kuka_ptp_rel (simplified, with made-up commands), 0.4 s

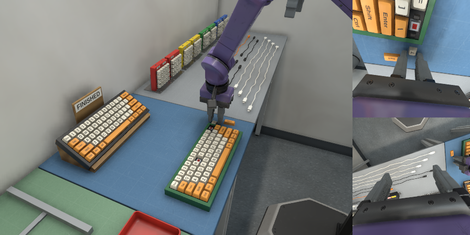R joints 145 31 70 114 105 101 -139, 353 -59 1146, 0 0 -100, 0 100 0, 94. L joints 133 13 8 109 -5 -28 -70, 469 211 841, 2 -17 -98, 99 11 0, 22. Torso joints 743. Camera 196 877 1320, 45 -69 -56, -84 -54 0

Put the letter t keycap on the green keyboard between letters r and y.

R: PTP_REL {A1 0.02, A2 0.06, A3 0.00, A4 0.04, A5 -0.01, A6 0.00, A7 -0.01}
L: PTP_REL {A1 -0.13, A2 0.00, A3 0.04, A4 -0.17, A5 0.02, A6 -0.12, A7 0.02}
L: GRIP(11.1)
